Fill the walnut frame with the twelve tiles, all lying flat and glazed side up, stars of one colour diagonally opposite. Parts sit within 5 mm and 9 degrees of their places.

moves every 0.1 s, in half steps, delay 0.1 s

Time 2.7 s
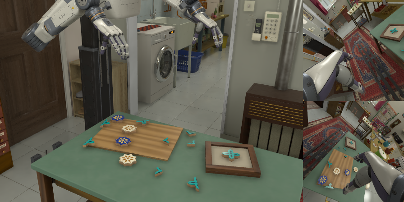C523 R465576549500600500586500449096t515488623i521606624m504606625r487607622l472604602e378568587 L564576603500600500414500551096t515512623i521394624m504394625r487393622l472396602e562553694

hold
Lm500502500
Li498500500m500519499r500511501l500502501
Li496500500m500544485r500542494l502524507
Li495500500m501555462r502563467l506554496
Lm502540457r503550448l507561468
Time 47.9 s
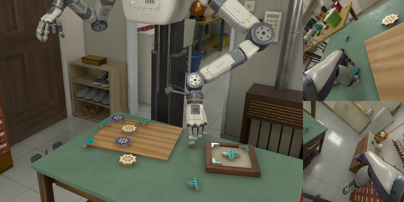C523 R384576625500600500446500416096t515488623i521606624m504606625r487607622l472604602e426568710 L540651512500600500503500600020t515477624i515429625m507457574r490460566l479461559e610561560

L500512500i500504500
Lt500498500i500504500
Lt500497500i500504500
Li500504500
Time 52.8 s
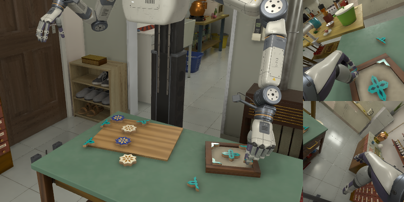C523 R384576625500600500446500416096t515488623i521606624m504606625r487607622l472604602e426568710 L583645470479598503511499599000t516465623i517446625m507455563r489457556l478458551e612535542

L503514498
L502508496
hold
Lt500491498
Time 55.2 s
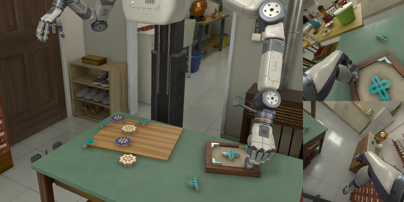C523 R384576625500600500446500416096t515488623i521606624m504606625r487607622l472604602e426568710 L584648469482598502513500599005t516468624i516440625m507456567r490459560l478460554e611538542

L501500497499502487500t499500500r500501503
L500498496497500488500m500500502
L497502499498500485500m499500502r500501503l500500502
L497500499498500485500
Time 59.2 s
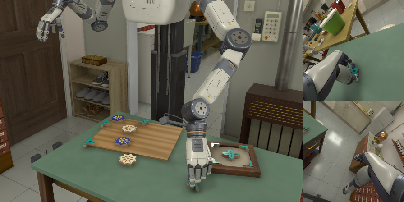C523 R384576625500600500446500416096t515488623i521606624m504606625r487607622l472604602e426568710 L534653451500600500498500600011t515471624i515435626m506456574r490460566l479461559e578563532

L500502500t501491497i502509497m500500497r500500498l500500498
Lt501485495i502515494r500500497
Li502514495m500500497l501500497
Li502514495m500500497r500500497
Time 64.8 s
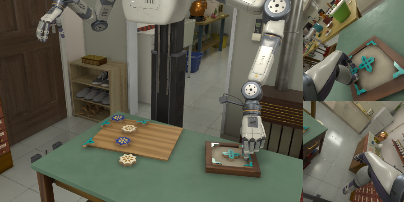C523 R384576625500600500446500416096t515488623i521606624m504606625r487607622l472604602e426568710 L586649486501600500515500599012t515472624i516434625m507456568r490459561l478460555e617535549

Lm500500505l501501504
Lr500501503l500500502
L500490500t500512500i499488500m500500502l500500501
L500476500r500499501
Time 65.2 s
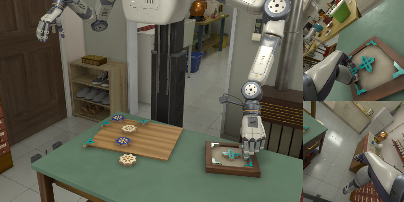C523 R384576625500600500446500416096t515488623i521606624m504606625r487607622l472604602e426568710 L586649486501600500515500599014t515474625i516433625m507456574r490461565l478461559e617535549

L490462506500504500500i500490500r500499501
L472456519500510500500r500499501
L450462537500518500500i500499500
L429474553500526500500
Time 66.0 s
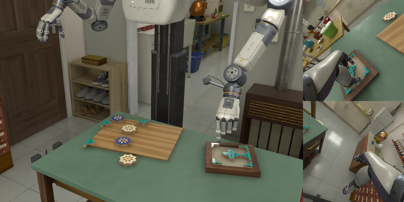C523 R384576625500600500446500416096t515488623i521606624m504606625r487607622l472604602e426568710 L564638502501600500541500591032t515485625i515421625m506457574r490460566l478461559e619524547

L412498564501532502500
L413498561501532502500
L413502565501532502500
L412502564500532500500
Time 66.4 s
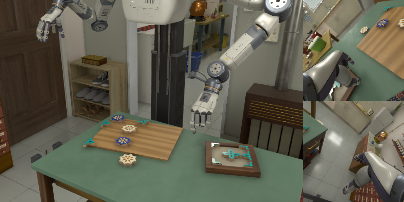C523 R384576625500600500446500416096t515488623i521606624m504606625r487607622l472604602e426568710 L542638517501600500564500577032t515485625i515421625m506457574r490460566l478461559e617532547

L412502564500532500500
L414504563501532502500
L412506564501532502500
L414506563500532500500
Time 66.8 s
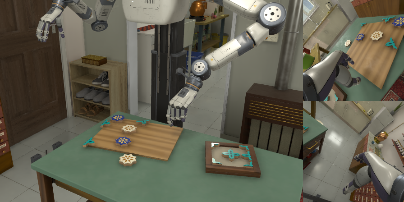C523 R384576625500600500446500416096t515488623i521606624m504606625r487607622l472604602e426568710 L526638529500600500579500561032t515485625i515421625m506457574r490460566l478461559e614541547

L414508563500532500500
L412510564501532502500e451558487
L417514561501530502500e445556486
L425516554500526500500e446552490
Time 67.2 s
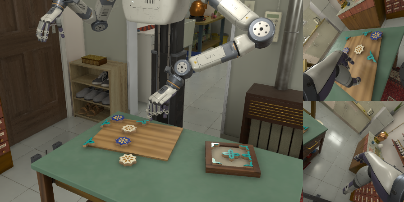C523 R384576625500600500446500416096t515488623i521606624m504606625r487607622l472604602e426568710 L507640543500600500591500541032t515485625i515421625m506457574r490460566l478461559e605554546

L440518545502522499500
L458520532500516500500
L476516519500508500500
hold
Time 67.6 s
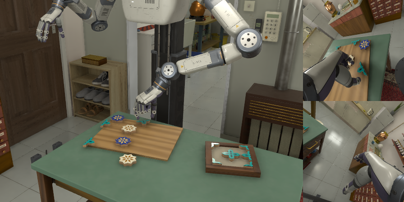C523 R384576625500600500446500416096t515488623i521606624m504606625r487607622l472604602e426568710 L495644551500600500596500527032t515485625i515421625m506457574r490460566l478461559e595564544

L498502501
hold
L500500500
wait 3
L500516500t500488500i500512500
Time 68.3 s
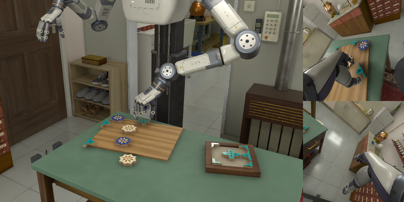C523 R384576625500600500446500416096t515488623i521606624m504606625r487607622l472604602e426568710 L495645552500600500596500527032t515485625i515421625m506457574r490460566l478461559e593565544

L500530500
L500530500t500488500i500512500
L500522500t500489500i501512500
L501512502t500499500i500502500
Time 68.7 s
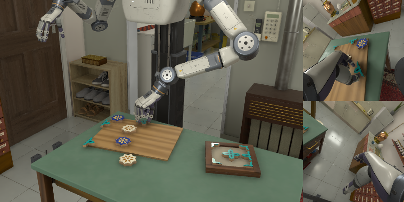C523 R384576625500600500446500416096t515488623i521606624m504606625r487607622l472604602e426568710 L495650552500600500596500527015t515474625i515433625m506457574r490460566l478461559e592567546

Lt501494498i501507498m500500499r500500499l500500499
Lt500497499i500504499r499500500l501500500
Lt500491498i501510498m500500498r500500499l501500499
Lt501486496i502515496m500500497r500500497l501500497
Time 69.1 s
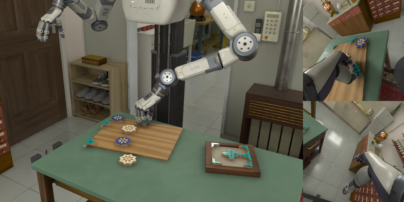C523 R384576625500600500446500416096t515488623i521606624m504606625r487607622l472604602e426568710 L495651552500600500596500527007t515469624i516439625m506457574r490460565l479461559e592568546

Lt502484495i503516494m500500497
Lt502484495m500500497r500500497
Lm500500497r500500497l500500498
Li502515495m500500497l500500498
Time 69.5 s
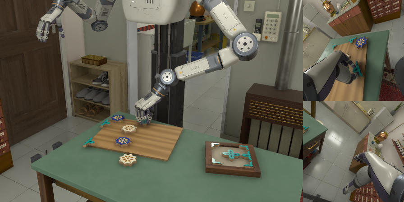C523 R384576625500600500446500416096t515488623i521606624m504606625r487607622l472604602e426568710 L495651552500600500596500527005t515469624i516441625m506456570r490460562l479461556e592568546

Lm500500497r500500497l500499498
hold
Lm500500497r500499497l500499498
L499498498
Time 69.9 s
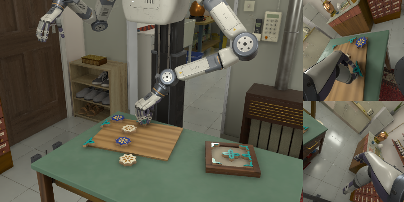C523 R384576625500600500446500416096t515488623i521606624m504606625r487607622l472604602e426568710 L495651552500600500596500527005t515469624i516441625m506456567r490460559l479460554e592568546

L499486498
L503470498500502500500m500499498r500499499l500499498
L519460489500504500500
L537460476500506500500
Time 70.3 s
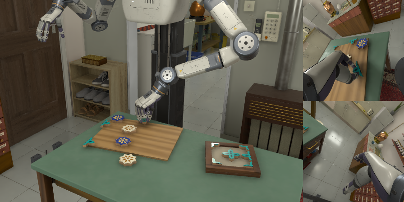C523 R384576625500600500446500416096t515488623i521606624m504606625r487607622l472604602e426568710 L495648551500600500596500527005t515469624i516441625m506456564r490459557l478459552e593566545

L560466460501508502500r499499499
L577476450501510502500
L587486444500512500500
L586490445500512500500
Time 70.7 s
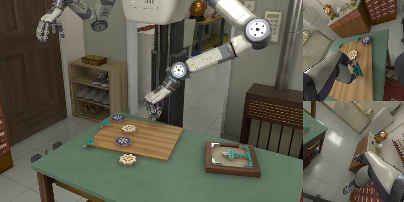C523 R384576625500600500446500416096t515488623i521606624m504606625r487607622l472604602e426568710 L507641544500600500598500521006t515468624i516441625m507455563r490458556l478458551e602552541

L586494445502512499500
L581496448502512499500
L561498457500508500500
L539500472500504500500
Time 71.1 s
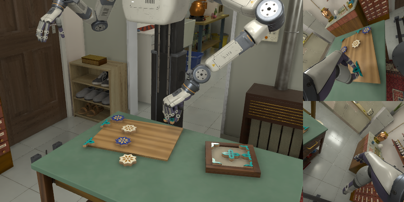C523 R384576625500600500446500416096t515488623i521606624m504606625r487607622l472604602e426568710 L525639532500600500599500512006t515469624i516441625m507455563r490458556l478458551e609534537

L528500484500504500500
L526500485500504500500
L525500483502504499500
L527500482501504497500
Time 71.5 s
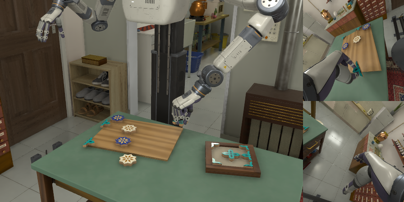C523 R384576625500600500446500416096t515488623i521606624m504606625r487607622l472604602e426568710 L533639527499600500600501509006t515468624i516441625m507455563r490458556l478458551e608527534

L534500475499504498500e478464474
L539500475499506498500e490474487
L540500477500506500500e503486501
L541502478502506499500e510496508
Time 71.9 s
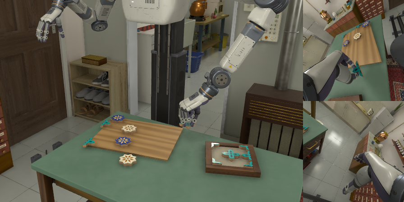C523 R384576625500600500446500416096t515488623i521606624m504606625r487607622l472604602e426568710 L539638522500600499600500505006t515468624i516441625m507455563r490458556l478458551e604520529

L548504471502506499500e513492511
L565504457500508500500e514494512
L581506448500512500500e515498514
L586508445501512497500e513510513
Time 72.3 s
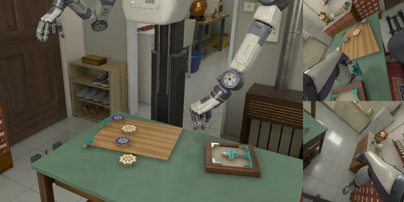C523 R384576625500600500446500416096t515488623i521606624m504606625r487607622l472604602e426568710 L550639515499600500600501500006t515468624i516441625m507455563r490458556l478458551e606519531

L582512447501512497500e504514507
L575514451500510500500e499524503
L563516458500508500500e496528500
L545520471500506500500
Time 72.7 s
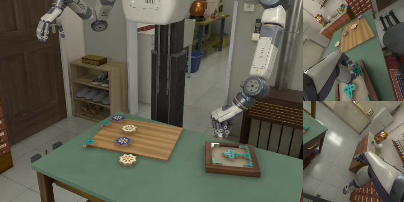C523 R384576625500600500446500416096t515488623i521606624m504606625r487607622l472604602e426569710 L568641504500600500600500491006t515468624i516441625m507455563r490458556l478458551e608522533

L527518482
L511510491499502498500
hold
hold
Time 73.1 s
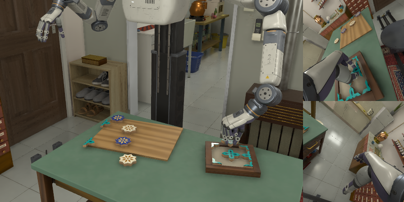C523 R384576625500600500446500416096t515488623i521606624m504606625r487607622l472604602e426568710 L575645499500600500599500488006t515468624i516441625m507455563r490458556l478458551e606526531

hold
hold
hold
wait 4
L500508500501502502500
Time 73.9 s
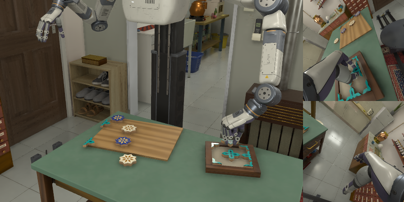C523 R384576625500600500446500416096t515488623i521606624m504606625r487607622l472604602e426568710 L575644499501600500599499488006t515468624i516441625m507455563r490458556l478458551e606526531

L501516502501504502500
L501518502501504502500
L500516500503502501500
L500514500
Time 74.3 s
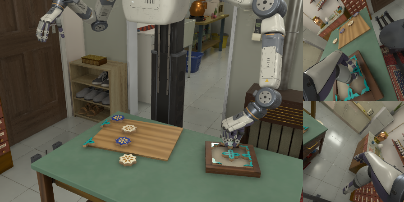C523 R384576625500600500446500416096t515488623i521606624m504606625r487607622l472604602e426568710 L575648500500600501599501486006t515468624i516441625m507455563r490458556l478458551e604528530

L501510502
hold
hold
L500500500
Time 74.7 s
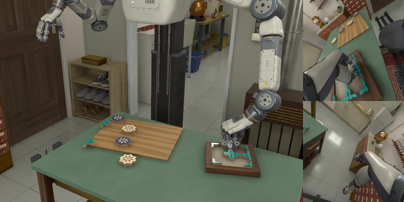C523 R384576625500600500446500416096t515488623i521606624m504606625r487607622l472604602e426568710 L575649500500600502599501486006t515468624i516441625m507455563r490458556l478458551e602530530

hold
hold
Lt501492498i501508497
Lt499500500i500501500
Lt500502500i500498500
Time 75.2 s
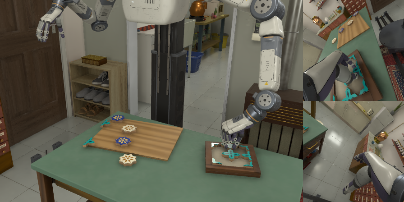C523 R384576625500600500446500416096t515488623i521606624m504606625r487607622l472604602e426568710 L575649500500600502599500486006t515469624i516440625m507455563r490458556l478458551e602530530

Lt500504500i499496500
Lt501504500i500496500
Lt500503500i499496500m500500501
Lt500501500i500497500m500501505r500502503l500501501
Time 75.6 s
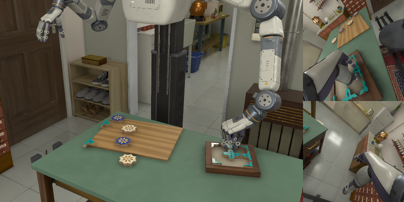C523 R384576625500600500446500416096t515488623i521606624m504606625r487607622l472604602e426568710 L575649500500600502599500486012t515473624i515437626m507455563r490458556l478458551e602530530

Lm500501504r500502506l501502505
Lm500501507r500501505l500501504
Lr500500503l501501506
Lm500500505r500500502
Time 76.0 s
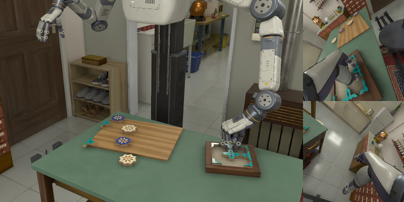C523 R384576625500600500446500416096t515488623i521606624m504606625r487607622l472604602e426568710 L575649500500600502599500486014t515474624i515433626m507457568r490460561l478460554e602530530

Lr500500502l501501504
Lm500500502r500500502l500500502
L500490500t500501500i500498500r500500502l500500501
L500474500r500500502e524484516
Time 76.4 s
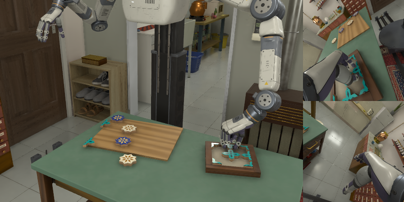C523 R384576625500600500446500416096t515488623i521606624m504606625r487607622l472604602e426568710 L575649500500600502599500486014t515474624i515433626m507457573r490460564l479461559e602530530

L487462505500496500500r500500502e532472523
L467456515500488500500
L438462525498480501500
L416476536500472500500
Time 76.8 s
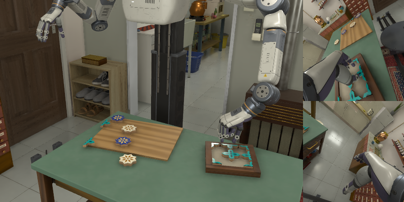C523 R384576625500600500446500416096t515488623i521606624m504606625r487607622l472604602e426568710 L572642501500600502600501490016t515475624i515432626m507457574r490460566l478461559e608525534

L402486542500466500500
L397490545500464500500
L395492543500466500500
L395494543498466501500
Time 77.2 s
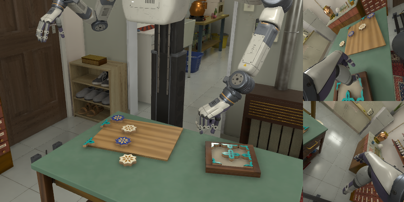C523 R384576625500600500446500416096t515488623i521606624m504606625r487607622l472604602e426568710 L552638510500600501599500514016t515475624i515431626m507457574r490460566l479461559e611522536

L397496542498466501500
L398498547500464500500
L398500544500464500500
L397502542499466498500
